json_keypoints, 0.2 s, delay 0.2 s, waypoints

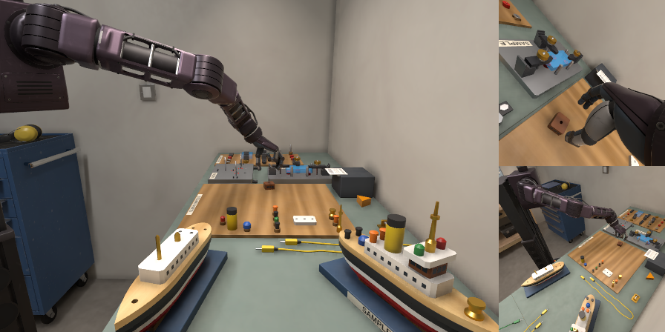R 625 -311 91, 2 -2 -100, 73 -69 2, 51, tips 13 8 104, 20 71 106, 5 72 106, -9 34 55, -18 33 50. Base. Camera -197 -857 357, 77 59 -26, 61 -80 -1
{"arm": {"points": [623.6, -309.0, 210.5, 599.4, -286.5, 89.8, 651.4, -335.5, 91.4], "thumb": [13.0, 7.5, 104.4], "index": [20.1, 71.4, 105.5], "middle": [5.3, 71.8, 105.8], "ring": [-8.7, 33.8, 55.3], "little": [-17.6, 32.6, 50.1]}, "base": [0.0, 0.0, 0.000]}

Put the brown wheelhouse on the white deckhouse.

{"arm": {"points": [625.9, -309.5, 208.3, 601.1, -287.0, 87.5, 653.6, -336.6, 89.1], "thumb": [12.9, 7.8, 104.4], "index": [20.1, 71.2, 105.5], "middle": [5.2, 72.1, 105.8], "ring": [-8.7, 33.8, 55.4], "little": [-17.2, 32.7, 50.1]}, "base": [-0.4, 0.2, 0.000]}
